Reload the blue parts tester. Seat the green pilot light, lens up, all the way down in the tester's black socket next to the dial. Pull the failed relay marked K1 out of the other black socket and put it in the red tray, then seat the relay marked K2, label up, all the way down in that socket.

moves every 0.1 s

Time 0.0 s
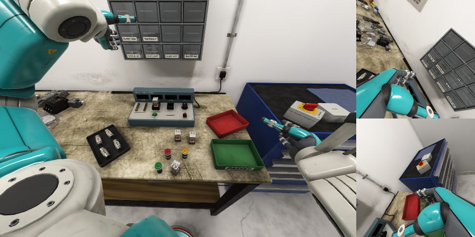C544 R552544294468514594589539525063t510492581i514569582m503570583r492570580l481569568e572566225 L469508332552513585581460457064t510508581i514431582m503430583r492430580l481431568e427528284

R500499498 L500499498
R500502498e496506502 L500501498
R500507498e488519504 L500507498e500506500
R500513499e483530506 L500514498e499511498
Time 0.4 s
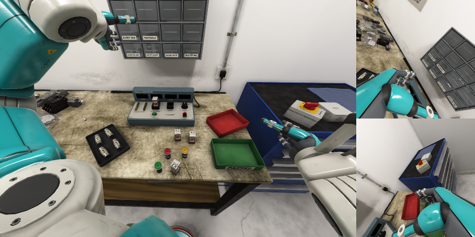C544 R551545293468514594589539525063t510492581i514569582m503570583r492570580l481569568e569568226 L469509332551513585581460457064t510508581i514431582m503430583r492430580l481431568e427527284

R500520499e480536506 L500520498e497513495
R501525499e479539503 L500525499e495513490
R501525498e482536503 L500525498e495514491
R500522498e486531505 L500522498e498517496
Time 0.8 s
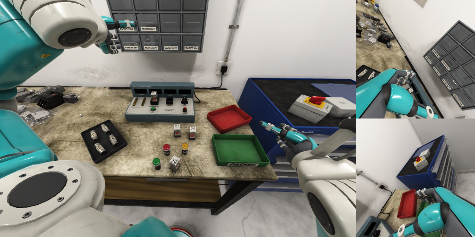C544 R551546293468514594589539525063t510492581i514569582m503570583r492570580l481569568e561574226 L468510331551513585581460457064t510508581i514431582m503430583r492430580l481431568e424524279

R500520498e488528506 L500520498e500519499
R500520498e488527506 L500520498e500519499
R500520498e488527505 L500520498e500519498
R500520498e488526505 L500520498e500518498
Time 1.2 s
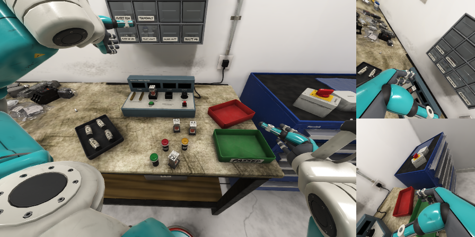C544 R550546292468514594589539525063t510492581i514569582m503570583r492570580l481569568e555577228 L468510330552513585581460457064t510508581i514431582m503430583r492430580l481431568e423522277

R500521499e487526505 L500521498e500517497
R500520499e488525506 L500520498e500518498
R500520498e487525506 L500520498e500518498
R500520498e484525506 L500520498e500517497
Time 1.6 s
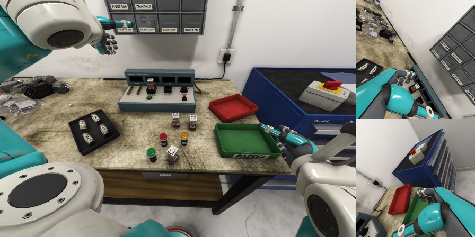C544 R550546291468514594589539525063t510492581i514569582m503570583r492570580l481569568e549579229 L467510330552513585581460457064t510508581i514431582m503430583r492430580l481431568e422521275

R501519498e482524508 L500518498e500516497
R500514498e483521513 L499513498e501516499
R500507498e484513513 L499507498e501510499
Re488504508
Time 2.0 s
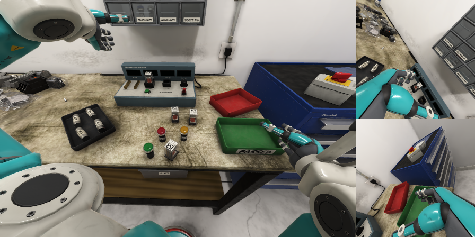C544 R549544290468514594589539525063t510492581i514569582m503570583r492570580l481569568e541581232 L466508329551513585581460457064t510508581i514431582m503430583r492430580l481431568e422520273

hold
L501499497
hold
hold
hold
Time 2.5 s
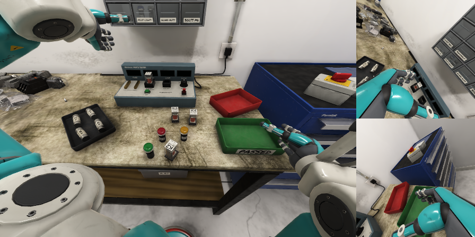C544 R549544290468514594589539525063t510492581i514569582m503570583r492570580l481569568e540581233 L467508329551513585581460457064t510508581i514431582m503430583r492430580l481431568e422520273

Lr500502500
Li501500500r500516500l501507503
Lm501500500r501536489l503526503
Li502500500r501539473l505541489
Lm501500500r501526464l503534472
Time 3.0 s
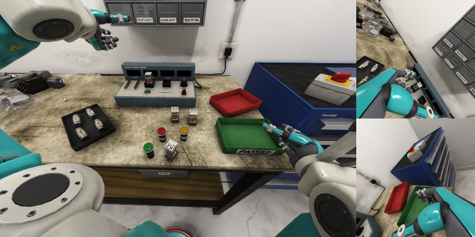C544 R549544290468514594589539525063t510492581i514569582m503570583r492570580l481569568e540581232 L467508329552513585581460457064t510508581i515431582m503430583r493464570l484457570e422520273

Lm501500500l502517470
Lr500501489
Lr500500497
Lt500491501i500507501m500507500l501500497
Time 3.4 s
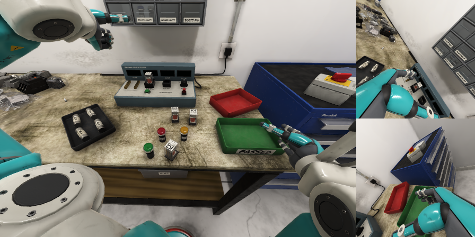C544 R549544290468514594589539525063t510492581i514569582m503570583r492570580l481569568e540581232 L467508329552513585581460457064t510508581i516431582m504430583r493473544l486474541e422520273

L500500496498499498500t500486501i500514501m500512500
L501500492495497496500m500512500
L501500488490494493500t500496500i500501500m500501500
L502499484486491491500t501482498i499507499m500508499r500500499l500500499
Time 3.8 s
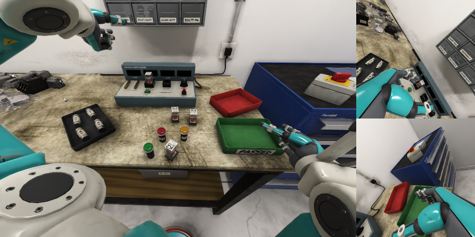C544 R549544290468514594589539525063t510492581i514569582m503570583r492570580l481569568e540581232 L467508326549517586580452464043t510495582i516443583m504442583r493473544l486474539e423518274

L502499480482489488500t500491499i499503499m500505499r501500500l500499500e507471490
R500499498 L503499477480487486500t501481496i499510499m500511498r500500498l500500499e508466482
L503499476479487485500t499509500i500498500m500499500r500500501l500500501e509468480
L503500476479487485500m500497501e510474483
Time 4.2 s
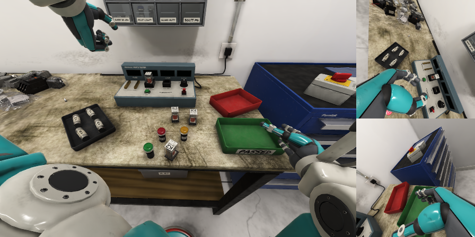C544 R549544290468514594589539525063t510492581i514569582m503570583r492570580l481569568e540581233 L467509318538533586572431494022t511481581i515449583m504449581r493473542l486474539e426506268

L503500477479487485500r500500501e509480488
L503500477479487485500
L502502478478487485500m500499500
L502505479478487485500
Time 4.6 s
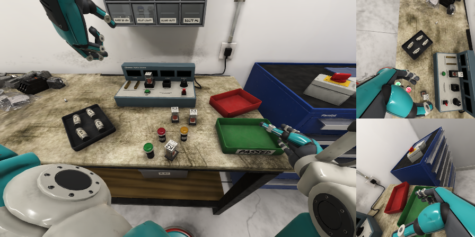C544 R549544290468514594589539525063t510492581i514569582m503570583r492570580l481569568e540581232 L468510309531551580553421530039t509494582i515445583m504445583r493473544l486474540e429500264

L502510481479487485500
L502515483479487485500
L502520484479487485500
L502524486479487485500
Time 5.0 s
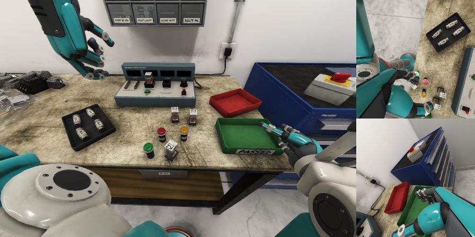C544 R549544290468514594589539525063t510492581i514569582m503570583r492570580l481569568e540581233 L469516302530567567527426562040t509494582i515445583m504444583r493473544l486474540e428502265

L502530487478487485500
L501534489478487485500
L501536490479487486500
L502536490479487486500
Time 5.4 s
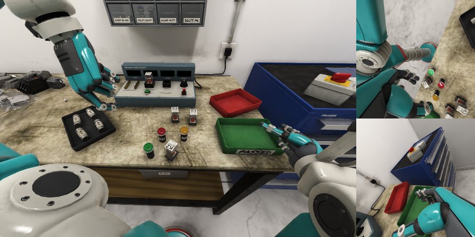C544 R549544290468514594589539525063t510492581i514569582m503570583r492570580l481569568e540581232 L470530297535579550498447585040t509494582i515445583m504444583r493473544l486474540e422513268

L502537489479487485500
L501538489479487485500
L500538490479487485500
L501538491479488486500
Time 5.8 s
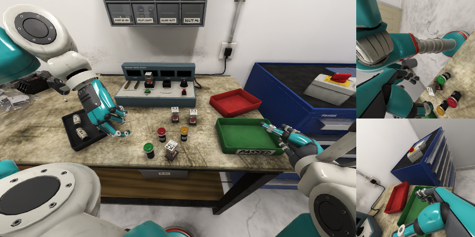C544 R549544290468514594589539525063t510492581i514569582m503570583r492570580l481569568e540581232 L471546293545583533473478594040t509494582i515445583m504444583r493473544l486474540e418519262

L504538493483490489500
L506535496488492492500
L505525498494496496500
L504514499
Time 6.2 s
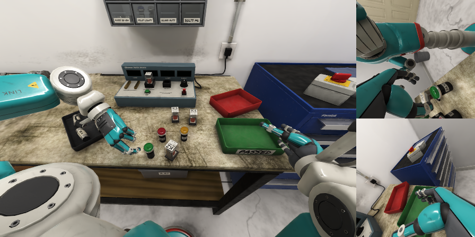C544 R549544290468514594589539525063t510492581i514569582m503570583r492570580l481569568e540581232 L473560291553582523461499592040t509494582i515445583m504444583r493473544l486474540e418521262

L502507499
L501503499500500500500
hold
hold
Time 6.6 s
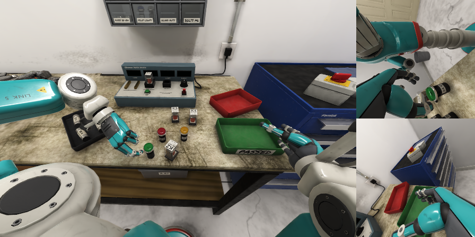C544 R549544290468514594589539525063t510492581i514569582m503570583r492570580l481569568e540581232 L474562292553582523461500592040t509494582i515445583m504444583r493473544l486474540e418522263

hold
hold
L500499498
L500498497
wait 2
L501500499
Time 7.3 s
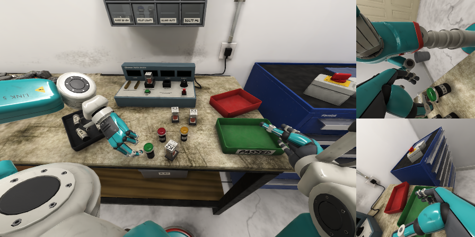C544 R549544290468514594589539525063t510492581i514569582m503570583r492570580l481569568e540581232 L474562291553582523461500592040t509494582i515445583m504444583r493473544l486474540e418521262

L502503499
L504506500
L508512501
L511516502
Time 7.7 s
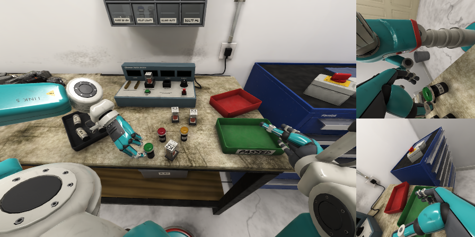C544 R549544290468514594589539525063t510492581i514569582m503570583r492570580l481569568e540581232 L475565292553582523461500592040t509494582i515445583m504444583r493473544l486474540e418522265

L511517502
L509515502t501499500
L507511501t501493500i500503500m500503500l500500499
L505507500t500498500i500502500
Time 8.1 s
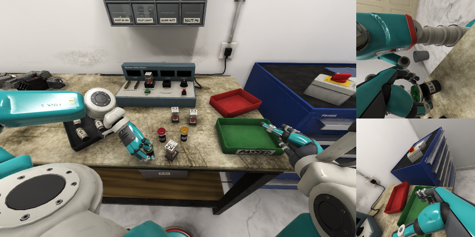C544 R549544290468514594589539525063t510492581i514569582m503570583r492570580l481569568e540581232 L480572293553582523461500592036t510491582i515446583m504445583r493473544l486474539e420524270

L503503499t500494500i500503500m500503500
Lt500501500i501500500m500501500
Ll500500501
Lt500496500i500505500m500505500
hold
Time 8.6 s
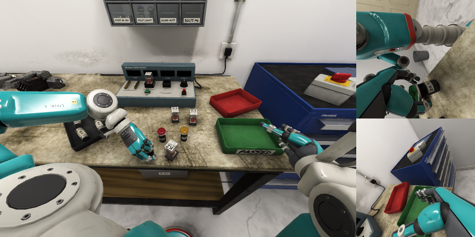C544 R549544290468514594589539525063t510492581i514569582m503570583r492570580l481569568e540581232 L480572293553582523461500592034t510490582i516447583m504447583r493473544l486474539e420525271

Lm500505500
Lt500496500i500505500m500505500
Lt500496500i500505500m500505500
Li500505500m500505500
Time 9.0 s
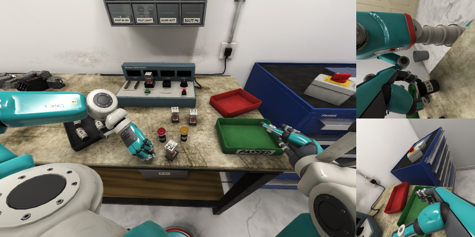C544 R549544290468514594589539525063t510492581i514569582m503570583r492570580l481569568e540581232 L480572293553582523461500592020t510484582i516454583m504455583r493473544l485474540e420525271

Lt500496500i500505500m500505500
Lt500501500i500500499m500505500
Lm500505500
Lt500493499i499504499m500502499l501500499
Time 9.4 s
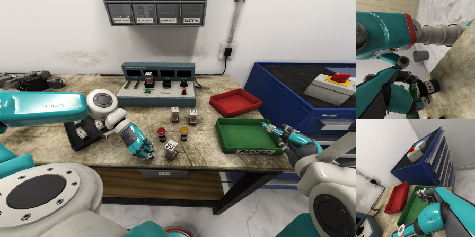C544 R549544290468514594589539525063t510492581i514569582m503570583r492570580l481569568e540581232 L480572293553582523461500592019t510486582i516456582m504459583r493473544l485474540e420525271

Lt501486496i499507499m500503498r500500499l501500498
Lt501485496r500500498
Lt501488497m500504498
Li499507498r500500498l500500498
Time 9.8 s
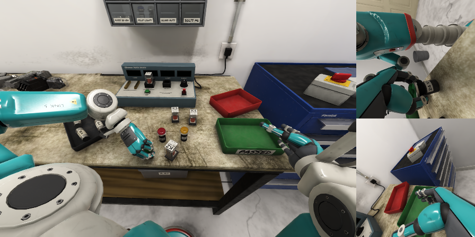C544 R549544290468514594589539525063t510492581i514569582m503570583r492570580l481569568e540581232 L480572293553582523461500592016t509483582i516456583m504458583r493474542l486474538e420525271

Lt502490498i499508498m499505498r500500498
hold
hold
L500494499i499507498m500504498r500500498l501500498
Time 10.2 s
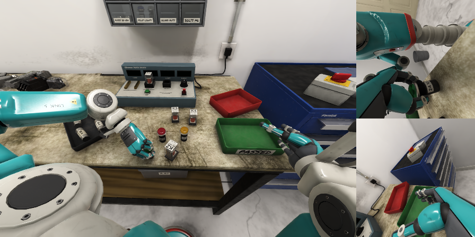C544 R549544290468514594589539525063t510492581i514569582m503570583r492570580l481569568e540581232 L480572293553582523461500592016t510483582i516457583m504459583r493474540l486474536e420525271

L500487498
L500474498t501488497
L500464501500499500500
L502463512500493500500
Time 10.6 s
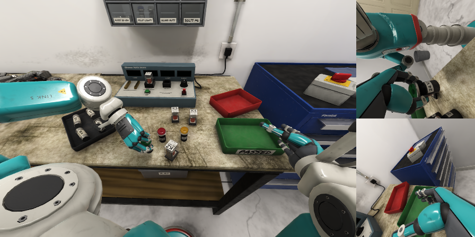C544 R549544290468514594589539525063t510492581i514569582m503570583r492570580l481569568e540581232 L480563294552582523460500592016t509483582i515457583m504459583r494474538l486474535e419523269

L503468526500485500500t502486496i499508498m500505498r500499499l500499500
L505478540500478500500
L506487549500473500500e508508521
L506492552500471499500t502485496i499509497m500506498l500499499e510512524
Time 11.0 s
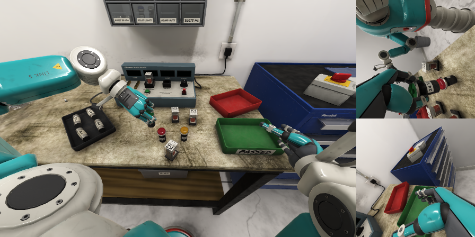C544 R549544290468514594589539525063t510492581i514569582m503570583r492570580l481569568e540581233 L481553307545582534440500580015t509483582i515457583m504459583r494473538l486473534e422524274

L506493552501470499500r500499499
L506493553501470500500
L506493553501471501500
L507494553501471500500
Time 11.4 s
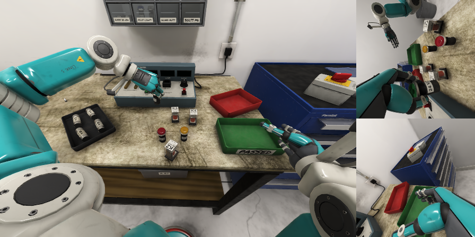C544 R549544290468514594589539525063t510492581i514569582m503570583r492570580l481569568e540581232 L483550333525582551410500543015t509483582i516457583m505459583r494472537l486473533e427530285

L507494554501470500500
L506493554501470500500
L506493554501470500500t503485495i499509497
L507493553501471501500
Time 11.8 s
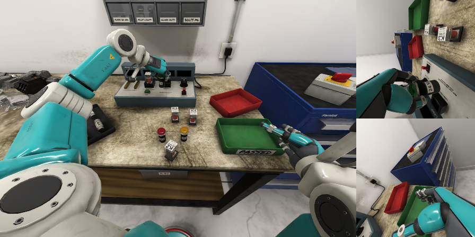C544 R549544290468514594589539525063t510492581i514569582m503570583r492570580l481569568e540581232 L485548353505582557400501507015t509483582i516457583m505459583r494472537l486473533e442538297

L507494550500473501500
L506499538500478501500
L504505525501485501500
L501509512502492501500
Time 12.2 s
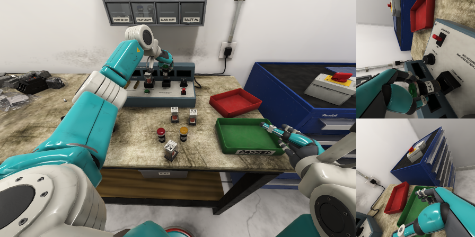C544 R549544290468514594589539525063t510492581i514569582m503570583r492570580l481569568e540581232 L486548374484583554404500470015t510483582i516457583m505459583r494472537l486473533e458535304

L500510502
L500508497
L500505497
L500503497
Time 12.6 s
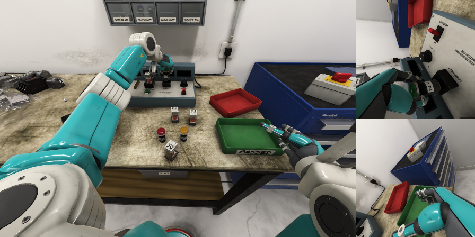C544 R549544290468514594589539525063t510492581i514569582m503570583r492570580l481569568e540581232 L486551375482582554405500468015t510483582i516457583m505459583r494472537l486473533e459537304

hold
hold
hold
Lt504486496i498510497
hold
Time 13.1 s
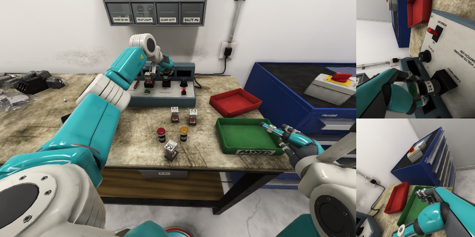C544 R549544290468514594589539525063t510492581i514569582m503570583r492570580l481569568e540581232 L486552375482582555405500468015t510483582i516457583m505459583r494472537l486473533e459537304

L500499496
hold
Lt501485496m499505498
hold
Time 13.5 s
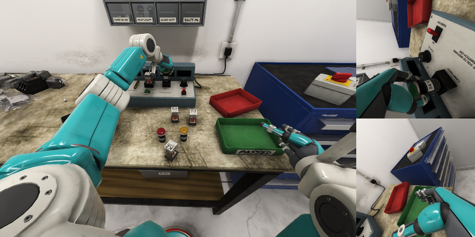C544 R549544290468514594589539525063t510492581i514569582m503570583r492570580l481569568e540581232 L486552375482582555405500468015t512483582i516457583m504460583r494472537l486473533e458537304

hold
hold
L500499498500500499500
L500500499
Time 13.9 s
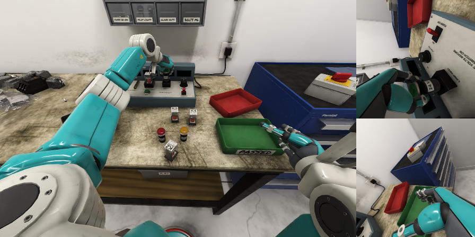C544 R549544290468514594589539525063t510492581i514569582m503570583r492570580l481569568e540581232 L486552375482582555405500468015t511483582i516457583m504459583r494472537l486473533e458537304

L500500499500500499500t500485495i499511496m500504498
L500499498500500499500
hold
L500501497
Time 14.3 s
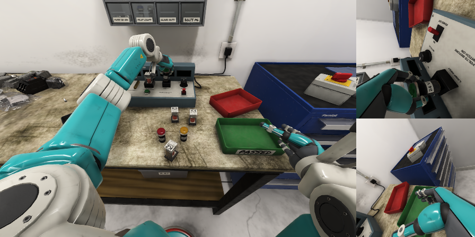C544 R549544290468514594589539525063t510492581i514569582m503570583r492570580l481569568e540581232 L486552375483582554405502468015t509483582i517457583m504459583r494472537l486473533e459537304

L500503497t503486496
L500504497
L500503497
L500502497t504486496
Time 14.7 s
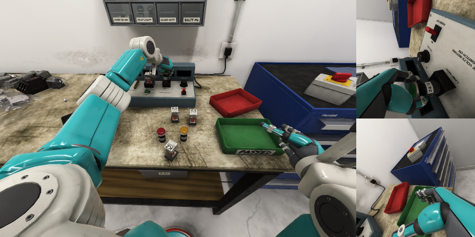C544 R549544290468514594589539525063t510492581i514569582m503570583r492570580l481569568e540581232 L486554375483582554405502468014t508483582i517458583m504459582r494472537l486473533e459538304

hold
hold
L500498498t506485496
L500496498
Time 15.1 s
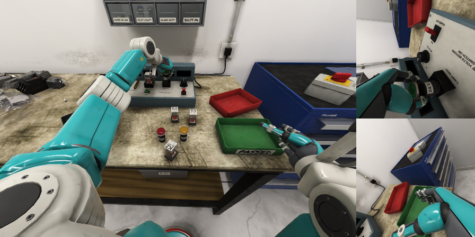C544 R549544290468514594589539525063t510492581i514569582m503570583r492570580l481569568e540581232 L486554375483582554405502468014t509483582i517458583m504459582r494472537l486473533e459538304

L500495497
L501494496
hold
L500497497
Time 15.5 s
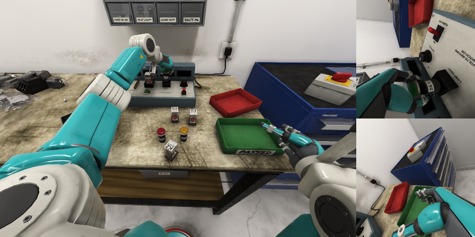C544 R549544290468514594589539525063t510492581i514569582m503570583r492570580l481569568e540581232 L487552375483582554405502468014t511483582i517457583m504460582r494472537l486473533e459537304

hold
Lt502486495i497511496m500503499
hold
hold
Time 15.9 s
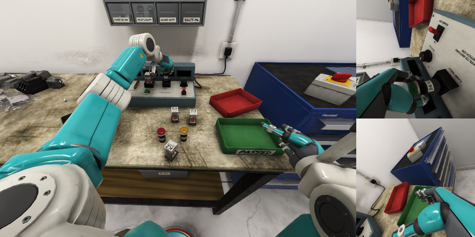C544 R549544290468514594589539525063t510492581i514569582m503570583r492570580l481569568e540581232 L486552375483582554405502468014t511483582i516457583m504460582r494472537l486473533e459537304

L500500497499500499500
L500501497499500497500
L501501497499500497500
L500502497499500497500
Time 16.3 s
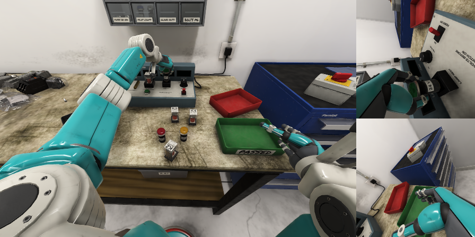C544 R549544290468514594589539525063t510492581i514569582m503570583r492570580l481569568e540581232 L486552375486584553405504468014t511483582i515457583m504460582r494472537l486473533e459537304

L500504497t501486496
L500504497
L500502497
L500501497
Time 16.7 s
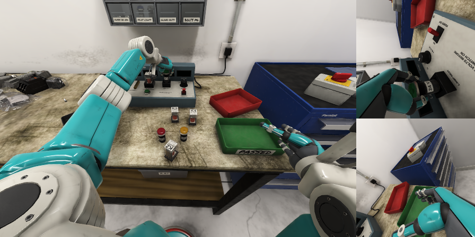C544 R549544290468514594589539525063t510492581i514569582m503570583r492570580l481569568e540581232 L487554375487584553405506468014t510483582i515457583m504460582r494472537l486473533e459538304

hold
hold
Lt501493499i500506499m500501500
Lt501500500i500501500m500501500
Lt500502500i500498500m500498500
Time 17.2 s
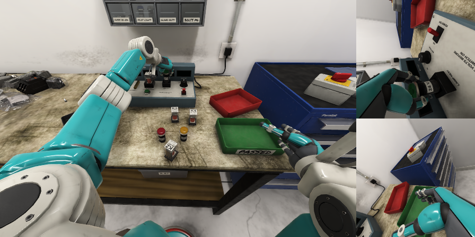C544 R549544290468514594589539525063t510492581i514569582m503570583r492570580l481569568e540581232 L486554375487584553405506468016t509484582i515456583m504459583r494472537l486473533e459538304

Lt500504500i499496500m500496500
Lt500510500i500489500m500486500r500500501l500500501
Lt501519500i500480500m500477500r500502502l500501503
Lt501515500i500484500m500481500r500501504
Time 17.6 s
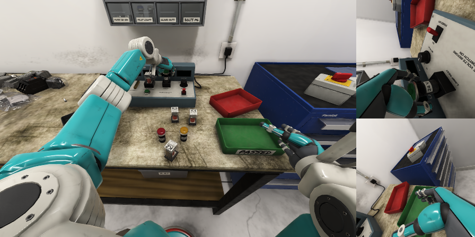C544 R549544290468514594589539525063t510492581i514569582m503570583r492570580l481569568e540581232 L486554375487584553405505468046t510497583i515441583m504442583r494473538l486473535e459538304

Li500491499r500501503l500501504
Lm500497500
Lr500500501l500501503
L500499496r500500501l500500501
